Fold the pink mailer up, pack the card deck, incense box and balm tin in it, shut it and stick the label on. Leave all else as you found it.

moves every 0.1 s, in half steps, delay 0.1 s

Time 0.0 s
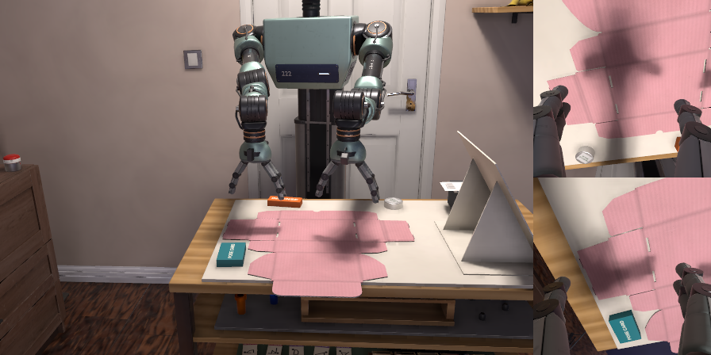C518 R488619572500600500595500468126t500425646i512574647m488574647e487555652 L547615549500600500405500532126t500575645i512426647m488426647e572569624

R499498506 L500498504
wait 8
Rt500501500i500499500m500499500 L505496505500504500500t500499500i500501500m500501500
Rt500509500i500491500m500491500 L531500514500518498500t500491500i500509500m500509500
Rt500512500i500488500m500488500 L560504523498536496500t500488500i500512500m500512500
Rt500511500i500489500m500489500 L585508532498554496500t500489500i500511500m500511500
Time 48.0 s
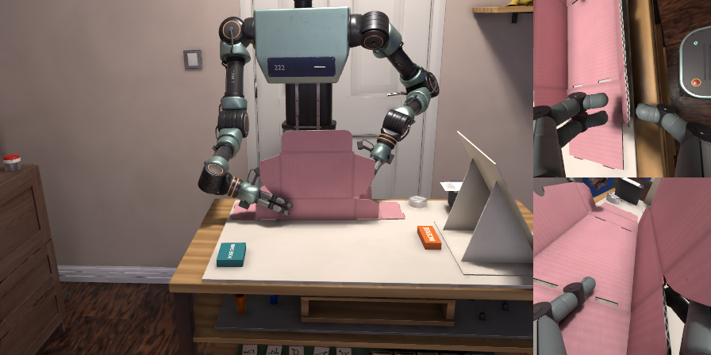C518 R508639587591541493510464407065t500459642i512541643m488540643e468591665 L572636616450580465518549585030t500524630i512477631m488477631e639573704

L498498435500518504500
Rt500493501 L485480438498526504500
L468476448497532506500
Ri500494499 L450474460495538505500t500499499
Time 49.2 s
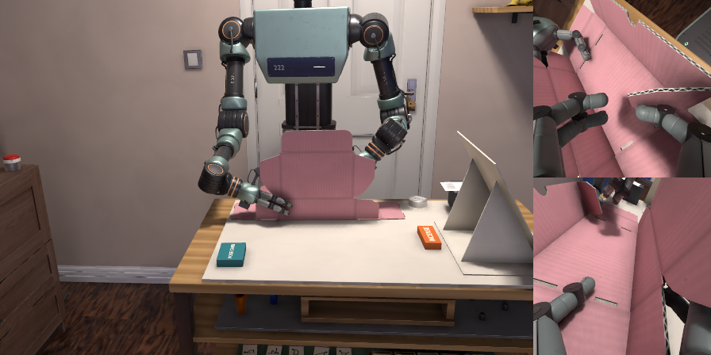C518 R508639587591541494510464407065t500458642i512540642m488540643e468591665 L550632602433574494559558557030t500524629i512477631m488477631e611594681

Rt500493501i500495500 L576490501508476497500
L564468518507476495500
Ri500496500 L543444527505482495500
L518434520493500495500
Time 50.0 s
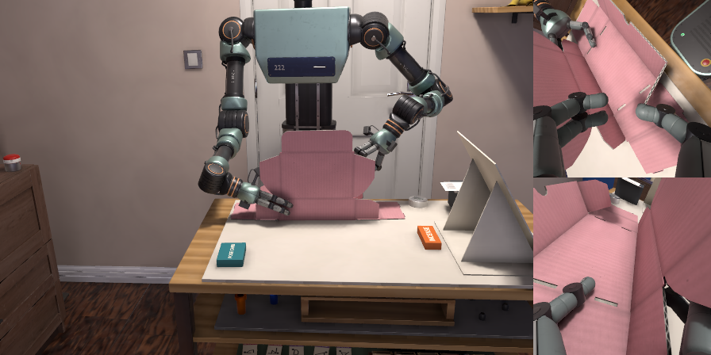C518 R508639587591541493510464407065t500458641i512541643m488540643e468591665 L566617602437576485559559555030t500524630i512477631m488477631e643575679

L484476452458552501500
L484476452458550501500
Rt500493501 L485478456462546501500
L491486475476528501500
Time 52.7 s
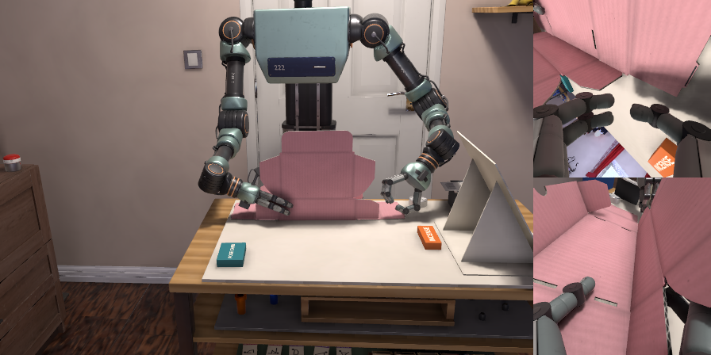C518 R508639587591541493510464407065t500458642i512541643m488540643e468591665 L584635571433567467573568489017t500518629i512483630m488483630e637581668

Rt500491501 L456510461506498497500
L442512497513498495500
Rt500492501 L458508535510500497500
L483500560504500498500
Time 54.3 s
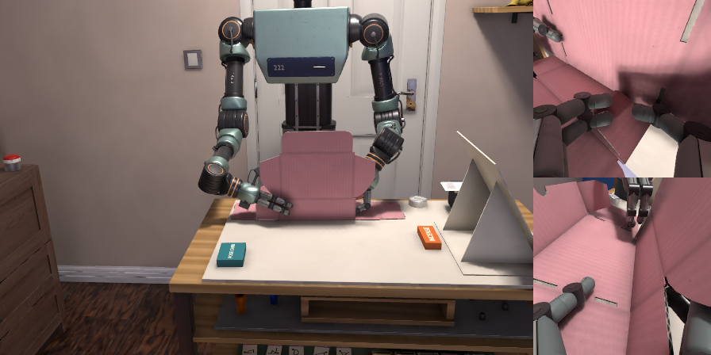C518 R508639587591541493510464407066t500458642i512542643m488540643e468591665 L550638583440574470579562494020t500519629i512482631m488482631e604596677

Ri500496500 L553500530500500504500
Ri500495500 L574500525501500506500
L585498510
Ri500495499 L589496499
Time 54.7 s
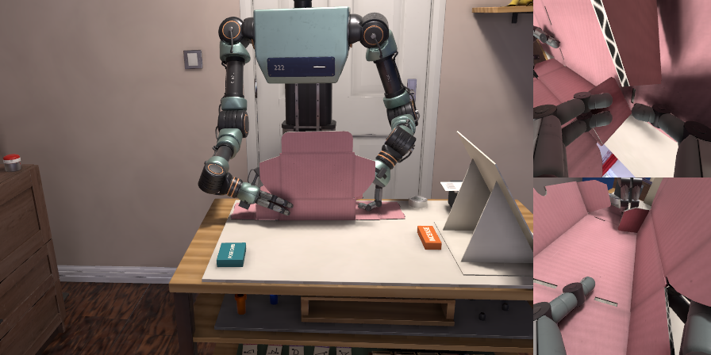C518 R508639587591541493510464407066t500458642i512542643m488540643e468591665 L559637588438573470577563494021t500519629i512482631m488482631e617592681

L589494500505502495500
Ri500494499 L584494508508504487500
L563498510513506477500
L539504509515508472500
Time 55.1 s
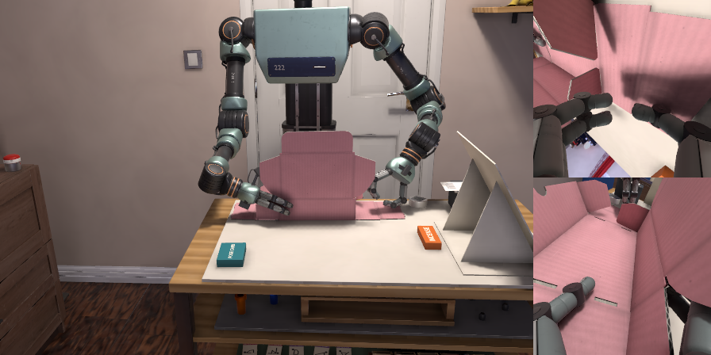C518 R508639587591541494510464407066t500458642i512542642m488540643e468591665 L580637589442577475580559495021t500519629i512482631m488482631e638581678

Rt500493501 L528504505516510470500
L528504503516510468500
L528506503518508468500
Ri500494500 L528506503518508466500
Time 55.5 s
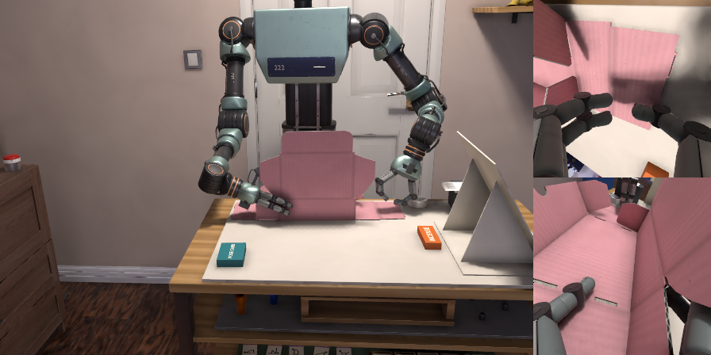C518 R508639587591541494510464407066t500458642i512542642m488540643e468591665 L587638590459590488591541495021t500519629i512482631m488482631e637581673

L526506505516510466500
L524506505516510470500
L516504504510506481500
L506500501
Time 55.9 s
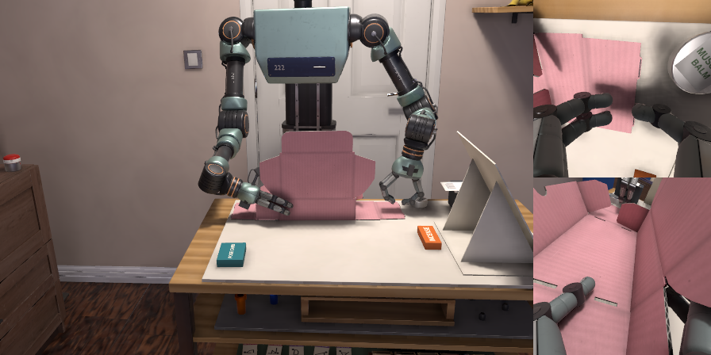C518 R508639587591541494510464407066t500458642i512541643m488540643e468591665 L592639591477597499597523493021t500519629i512482631m488482631e628587667

hold
hold
L500512500t500505500i500496500m500495500
L500524502
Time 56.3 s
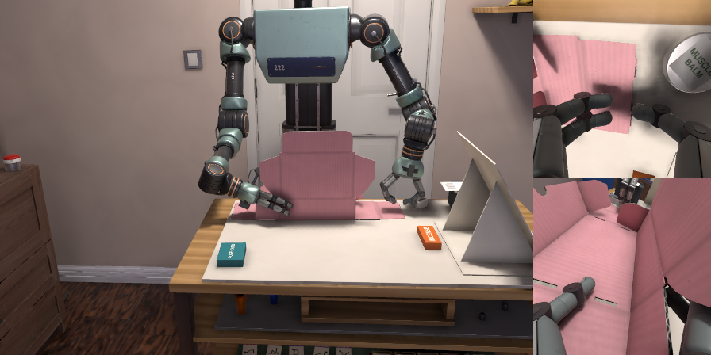C518 R508639587591541494510464407066t500458642i512541643m488540643e468591665 L593640591481598501598520492021t500520629i512481631m488481631e627587666

L500526502t500504500m500496500
L498518500
Ri500494499 L492510501
L486502500
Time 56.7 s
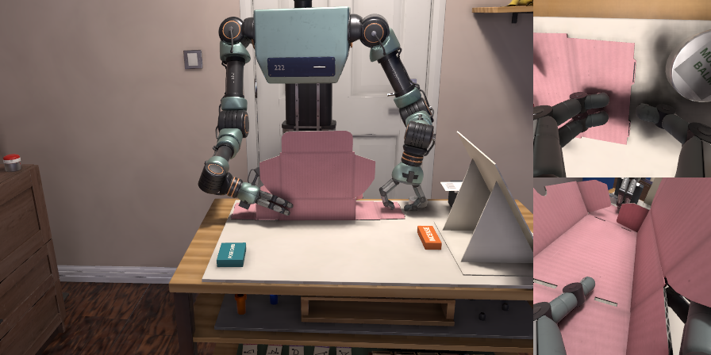C518 R508639587591541494510464407066t500458642i512541643m488540643e468591665 L593645592480598501598520492029t500524629i512478631m488477631e625588667

L484500502
Rt500493500 L486500500
Ri500494500 L492500501
hold
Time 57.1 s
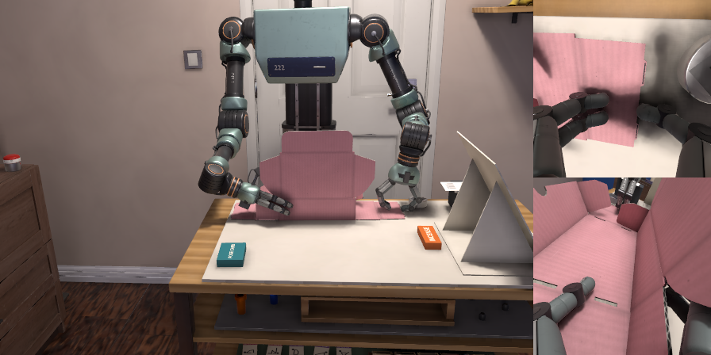C518 R508639587591541494510464407065t500458641i512541642m488540643e468591665 L591645592481598501598519492030t500525629i512478631m488477631e622590668

Rt500493501 L496500500
hold
Lt500498500
L494496501502500504500
L492490501501500508500t500497500
Rt500494502 L494484501502500514500t500496499
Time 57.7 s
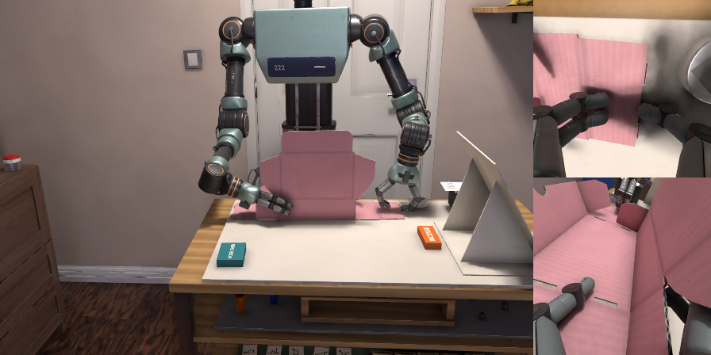C518 R508639587591541493510464407065t500458641i512541643m488540643e468591665 L590644592480598501598520492032t500526630i512478631m488477631e622590668

L494476501502500518500
L492470501501500526500t500494498
L488466501502500532500t500493498
L484464502503500539500t500492497
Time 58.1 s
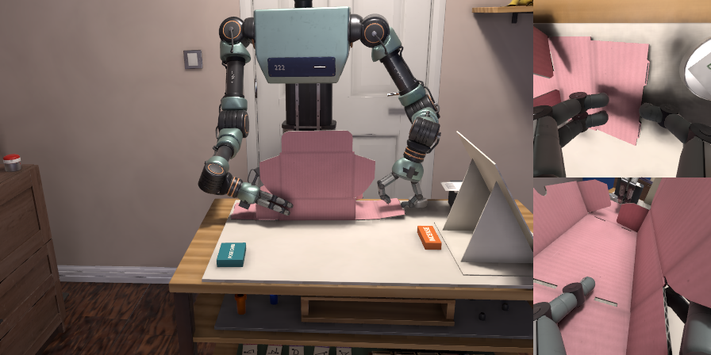C518 R508639587591541494510464407065t500458641i512541643m488540643e468591665 L590640592468595502595532492033t500528631i512478631m488477631e630586667

L480462502503500541500t500491497
L471462503504500537500t500491497
L470468502503500529500t500492498
L490500501500500498500
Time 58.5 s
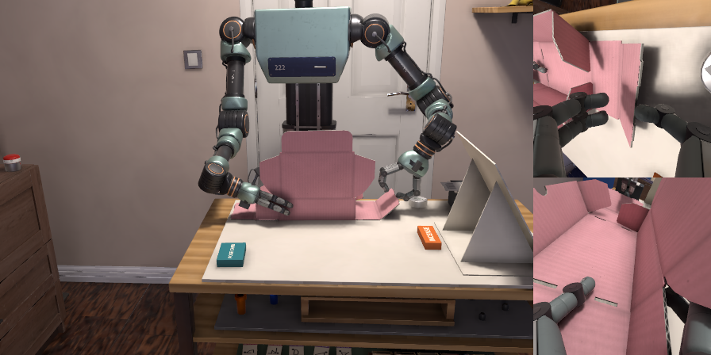C518 R508639587591542494510464407065t500458642i512541643m488540643e468591665 L586631592444582505582557493027t500521627i512478631m488477631e639579666

L520534498498500470500t500501501
L535542496497500459500t500504502
L537538496496500463500t500505502
L520534498499500474500
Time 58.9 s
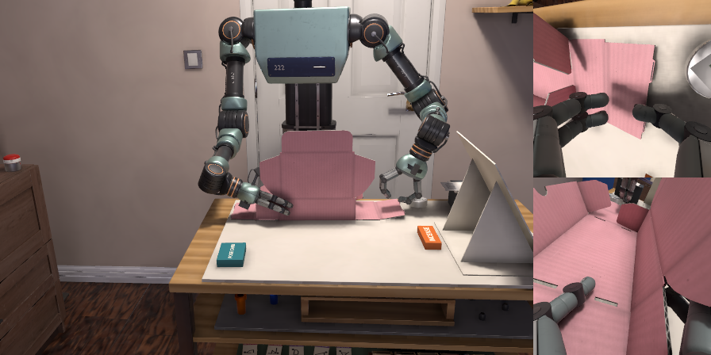C518 R508639587591541493510464407065t500458642i512541643m488540643e468591665 L590637592460592503591540492026t500521629i512478631m488477631e636581666

L506534501500500486500
Ri500495499 L496522502
L492506501500500502500t500501500
L476494501501500510500
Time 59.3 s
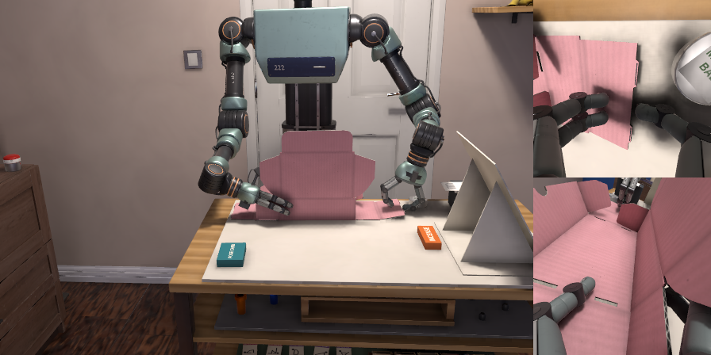C518 R508639587591541494510464407065t500458642i512541643m488540643e468591665 L592643592468595503594532492029t500523629i512478631m488477631e630585667

Rt500493501 L461484503502500518500
L459466503501500528500
L461448503502500534500
Ri500495500 L461438503502500534500t500489499
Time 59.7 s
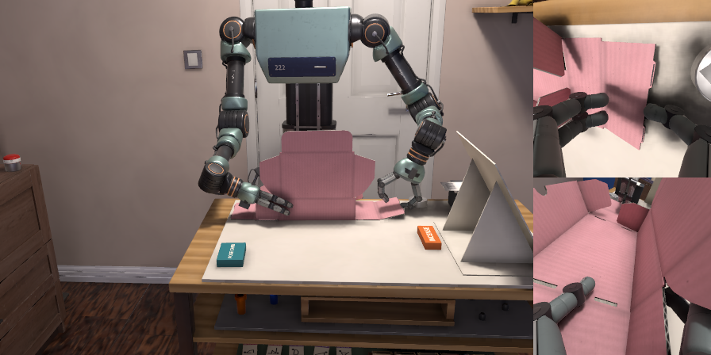C518 R508639587591542494510464407065t500458642i512541642m488540643e468591665 L588638592455589503589545493039t500533630i512478631m488477631e632584667

L461440503502500530500t500488499
L470438502503500527500t500493499
L471444503503500525500
L470448500501500522500
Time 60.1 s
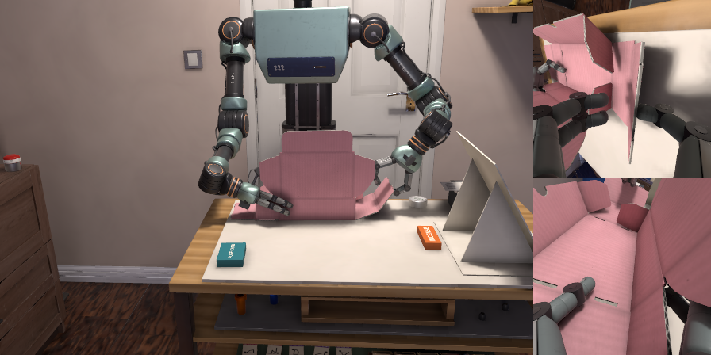C518 R508639587591541494510464407065t500458642i512541643m488540643e468591665 L580627593440580505579561494028t500522629i512478631m488477631e639579666

L472456501502500520500
L482472502t500499500
Lt500500499
L498498500t500501500
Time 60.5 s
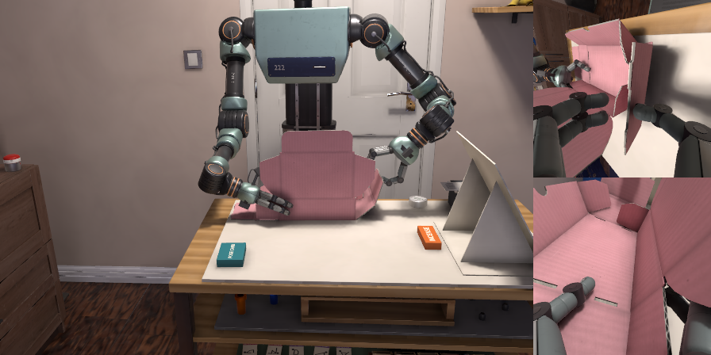C518 R508639587591541494510464407065t500458642i512541643m488540643e468591665 L575618593430571506571571494026t500521629i512478631m488477631e641577665

L498500500
L498500500500500502500t500502500i500499500
L484488502499500506500t500511501i500490500m500491500
L465472504501500512500t500518507i500482511m500483511
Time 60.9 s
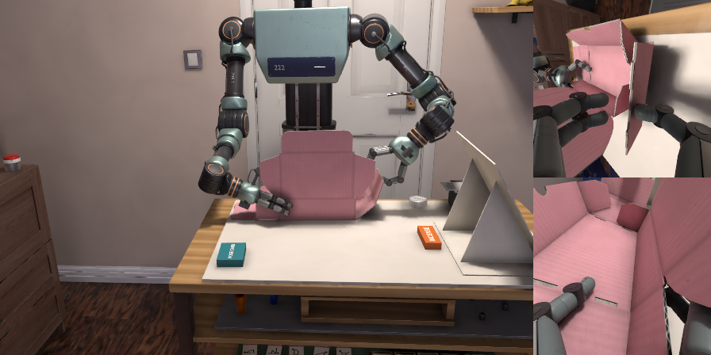C518 R508639587591541494510464407065t500458642i512541643m488540643e468591665 L575618593429570505570571495029t500523629i512477631m488477631e641577665

L451460504502500520500t500526514i500484513m500485513
L447456504503500527500t500522513m500490511
L449464504504500535500t500512508i500494506m500494506
Ri500495500 L455472503504500547500t500504503i500497502
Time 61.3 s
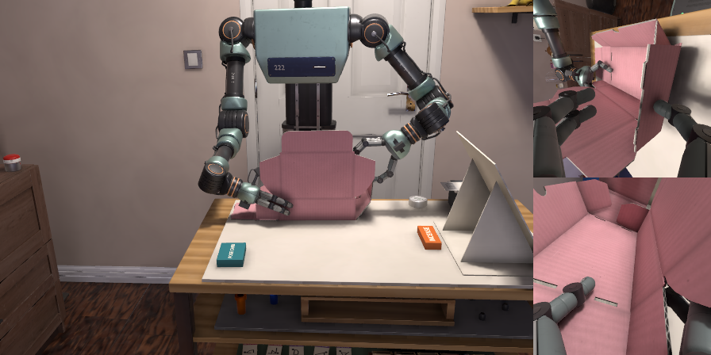C518 R508639587591541494510464407065t500458642i512541643m488540643e468591665 L567611594421561506560580495070t500547641i512460643m488461643e639578665

L470484502504500553500t500495500i500498501
L484490502504500555500t500492498
L496506500504500549500t500489497
L506524499503500539500t500491498
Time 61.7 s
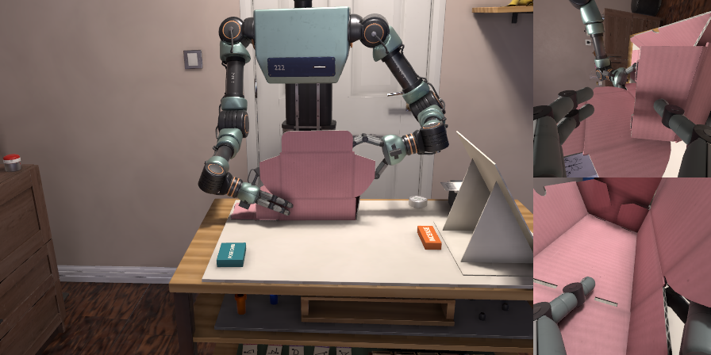C518 R508639587591541494510464407065t500458642i512541643m488540643e468591665 L560606594403525508524597498072t500547643i512457645m488457645e634583667

L512540499501500522500t500494499
L514548500500500502500
L510550499499500488500t500500501
L502550500500498482500t500502501
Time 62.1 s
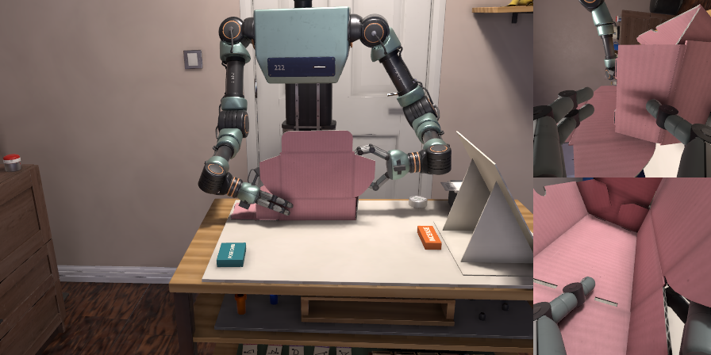C518 R508639587591541494510464407065t500458642i512541643m488540643e468591665 L562614594401513508513599499064t500538641i512457645m488457645e628587666

L499542510510486481500t500503502
L500532520524470483500t500508502
L501522528532458484500t500512503
L503514529534456484500t500507501
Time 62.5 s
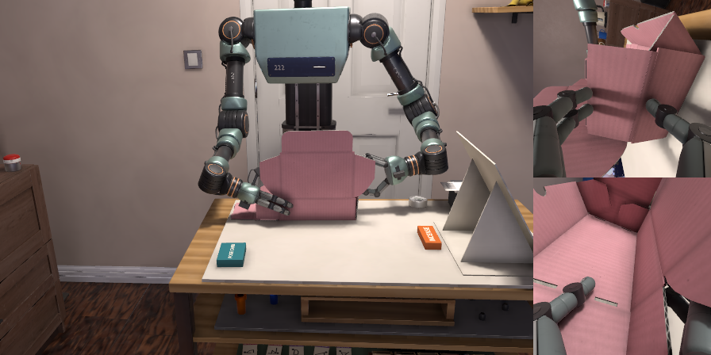C518 R508639587591541494510464407065t500458642i512541643m488540643e468591665 L563621596403523500523597508065t500538643i512456645m488456645e630586672

Rt500492500 L503514529534456486500t500505501i500504500
L501514526534456486500t500504501i500507500
L500512530534462482500t500502501i500507502
Rt500492501 L500508536537470478500t500499500i500506501
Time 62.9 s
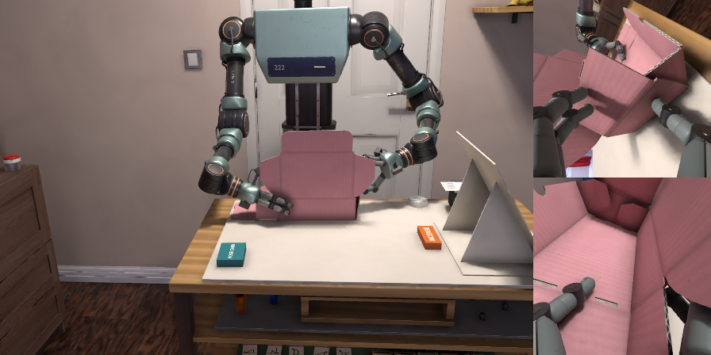C518 R508639587591541493510464407065t500458641i512541643m488540643e468591665 L564625602411539475526587542074t500546644i512453645m488457645e639579686

L501500542541480479500t500498500i500505500
L500498548542488483500
L495498546539482497500i500505499
Ri500495499 L487500539529470511500t500499500i500504499
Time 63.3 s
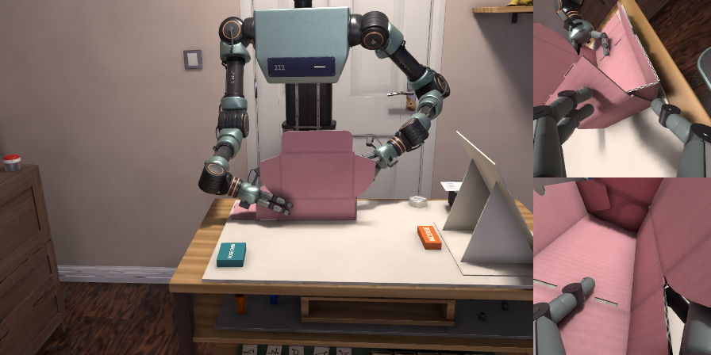C518 R508639587591541493510464407065t500458641i512541643m488540643e468591665 L564625611421557477529567568071t500545644i512456645m488457645e645571691

L481502526517460522500
Rt500493502 L476502515509456527500
L481502508504466521500i500502500
L490500503
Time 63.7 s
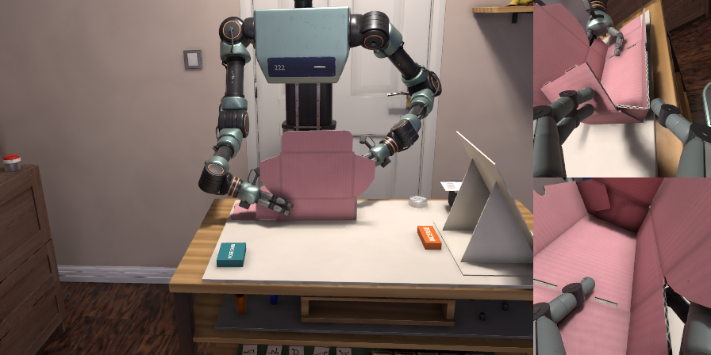C518 R508639587591541493510464407065t500458641i512541642m488540643e468591665 L561626615421547460497561579069t500544644i512459644m488457645e642570703

Li500501501
L498500496i500501501
Li500500501
Rt500492501i500494500 L496504483496504500500
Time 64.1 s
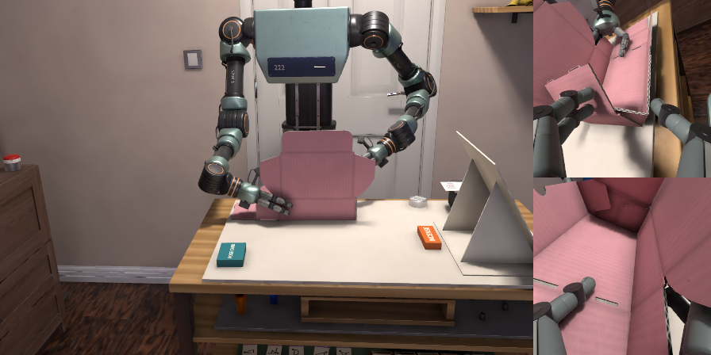C518 R508639587591542494510464407065t500459642i512541642m488540643e468591665 L560625615422546458493561579069t500544644i512459645m488457645e639571706

L490510467492508497500i500499501
L487514458493514493500
L487514460499516490500i500499500
L485514470510520485500
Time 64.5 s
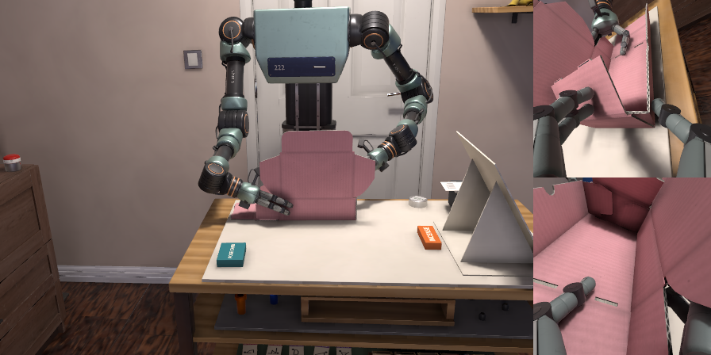C518 R508639587591542493510464407065t500459642i512541643m488540643e468591665 L559627610420546461500564577071t500545644i512457646m488457645e635576703

L484516480520522482500t500498500
L488518484528520481500
Rt500491501 L490518487532516482500m500504501
L495514489529518479500t500496500
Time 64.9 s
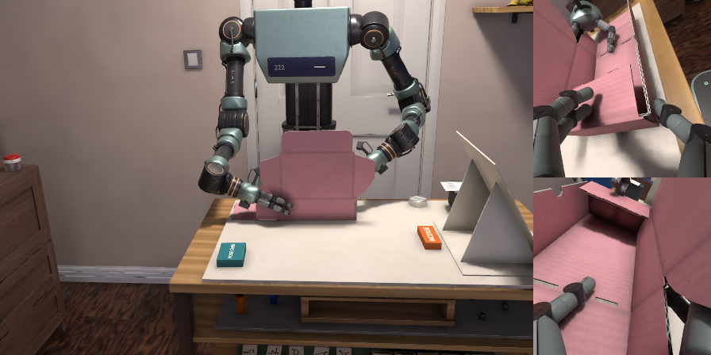C518 R508639587591542493510463407065t500459642i512541643m488540643e468591665 L556630607422559480518552584073t500546644i512457645m488453645e630583693

L503508492521524476500m500506501
L509504495515528476500m500508501
Ri500493500 L512498497511532475500t500495499m500508500
L514496500509532477500m500509500
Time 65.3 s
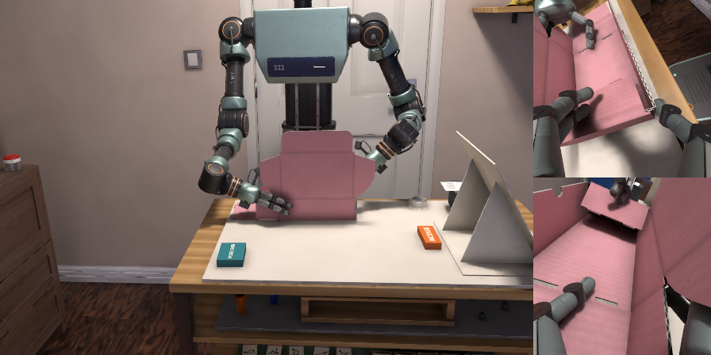C518 R508639587591541493510464407065t500459642i512541643m488540643e468591665 L556631606429570498536539585074t500546644i512457645m488453645e624589682

L512496499507532475500m500509500
Ri500494499 L510494501505530474500
L510494501505530474500m500508500
L508496501504522480500t500500501m500508500
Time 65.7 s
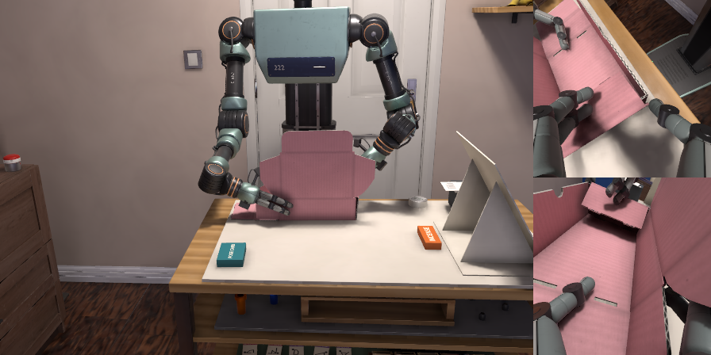C518 R508638587591541493510464407065t500458642i512540643m488540643e468591665 L559630606445582517562526574068t500542643i512457645m488455646e615593672

Lt500502501
Lm500509499
Ri500495499 Lt500502500
L502502502500500498500t500500498i500501498m500508497
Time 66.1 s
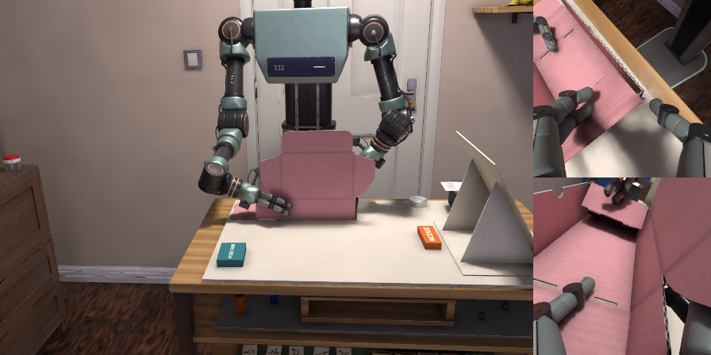C518 R508638587591541493510464407065t500458642i512540643m488540643e468591665 L560629606452585522569522569069t500543644i512457645m488456646e609595669

L500504498495506495500t500495493i500510487m500503500
L499506492483514494500t500489487i500511485m500501500
L500508486475518493500t500489487i500510488m500500501
L498508486473520493500t500491491i500509495
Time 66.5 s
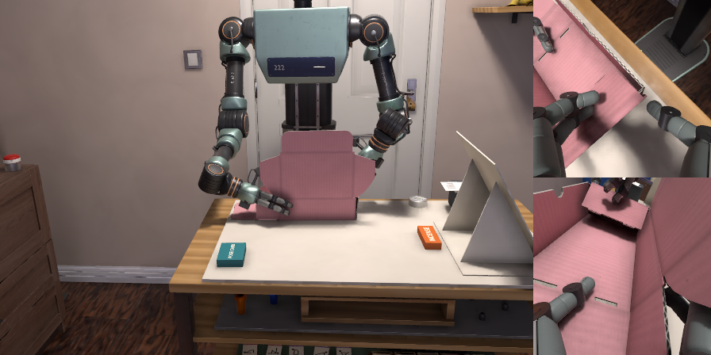C518 R508638587591541494510464407065t500458642i512541642m488540643e468591665 L560630605455588518574525562056t500536636i512468633m488457645e607595669

L496508485475520491500i500508499
L495506487475520491500i500505500
Rt500492500 L495506487475520491500t500499500i500504500
L497506488475520491500t500498500
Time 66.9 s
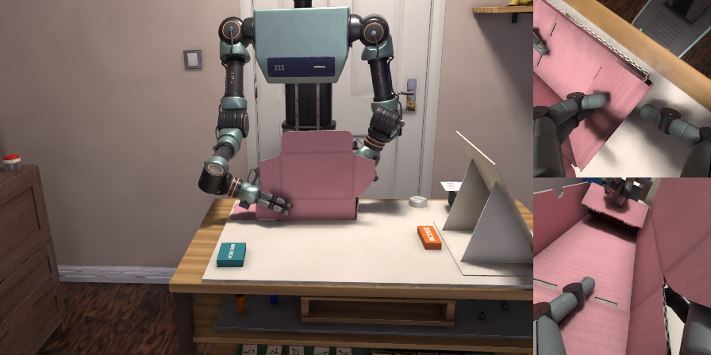C518 R508638587591541494510464407065t500458642i512541642m488540643e468591665 L559631602462592507584531545046t500529629i512475631m488456645e602597672

Ri500496500 L495506487473522491500t500497500
L495506487473522491500t500496500
Rt500493501 L495504489473522493500t500506504i500502499m500504500
L497502490474520495500t500505504i500503499m500505500
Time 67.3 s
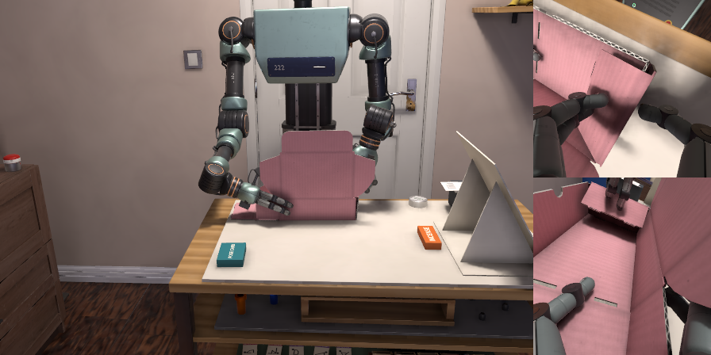C518 R508639587591541493510464407065t500458641i512541642m488540643e468591665 L559632600467594496590532528042t500527629i512477631m488457645e596598676

L497500490474520497500t500502501i500509499m500508495
L497500490472520499500t500496496m500508491
Rt500493502 L497500490472520499500t500495496
L497502492472522499500
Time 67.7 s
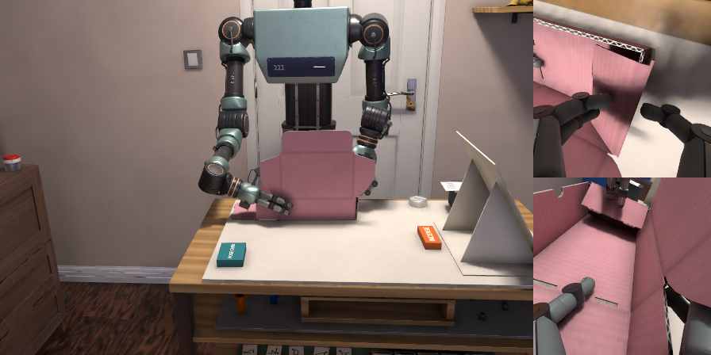C518 R508639587591541493509464407065t500458641i512541643m488540643e468591665 L558632597468593480594534505037t500528630i512481630m488466639e594598682

L499502494480516500500
hold
hold
Rt500492501
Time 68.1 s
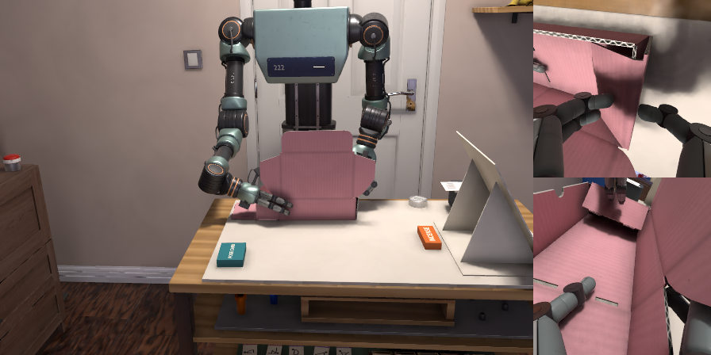C518 R508639587591541493510464407065t500459642i512542643m488540643e468591665 L557632596466590473594533492034t500526628i512482630m488467636e594597687

L502504498508502501500
Ri500494499 L500506498528510503500
L502512498540514505500
L502524498528510499500
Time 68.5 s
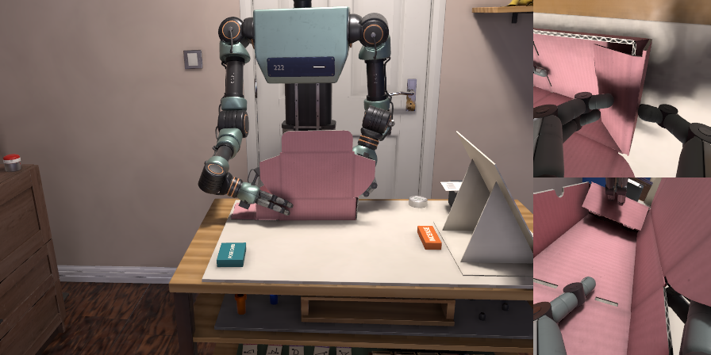C518 R508639587591541493510464407065t500459642i512541643m488540643e468591665 L557632596464592485593536492034t500526628i512483630m488467636e596597682

Rt500492501 L502536500511504495500
L500540502503500494500
L500536502501498494500t500499500i500504499m500501499
L502522500i500505499m500502499
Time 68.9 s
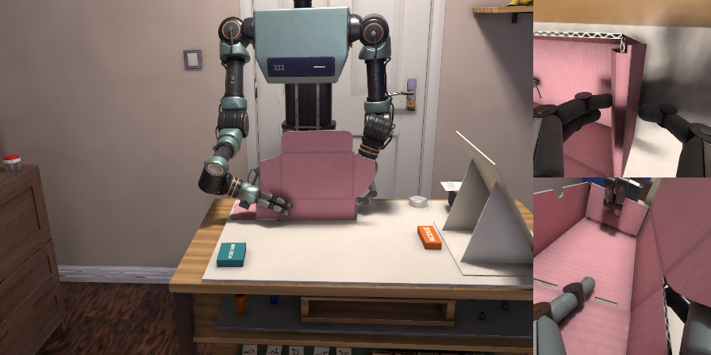C518 R508639587591541493510464407065t500458642i512541642m488540643e468591665 L557639596466594494594534492034t500526628i512483630m488467636e595598676

L502510500t500498500
Lt500497499i500506499m500503498
Lt500496499i500506499m500503497
Lt500496499m500503497
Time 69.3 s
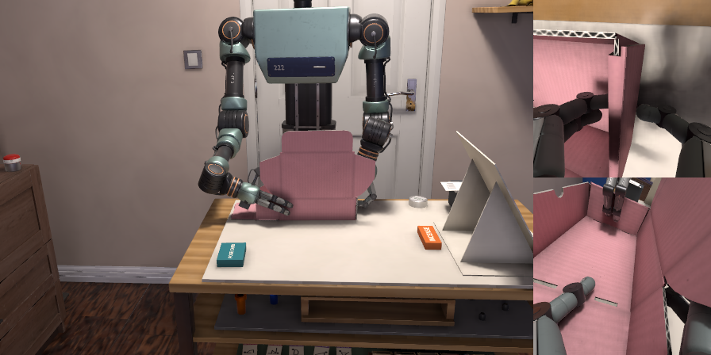C518 R508639587591541493510464407065t500458642i512541642m488540643e468591665 L557641596467594494594533493029t500524628i512485630m488470635e593598676

L502500500500500498500t500496499i500507498m500503497
L504500500500500496500t500496499i500508498m500503497
L504498500t500494498i500511497m500504496
Ri500495500 L506498499t500493498m500504497
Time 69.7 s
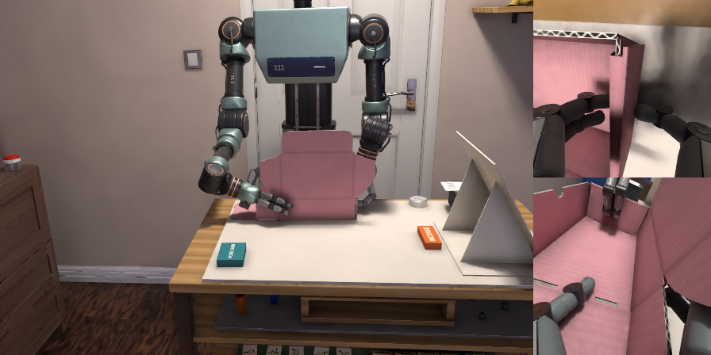C518 R508639587591541493510464407065t500458642i512541642m488540643e468591665 L557640596468595494595531493025t500521628i512485630m488474631e592598676

L508498499i500512495m500504498
L508498499500500502500t500493497i500514494m500503499
L508498499500500504500i500515493m500503499
L510496499501502508500t500493496i500516492
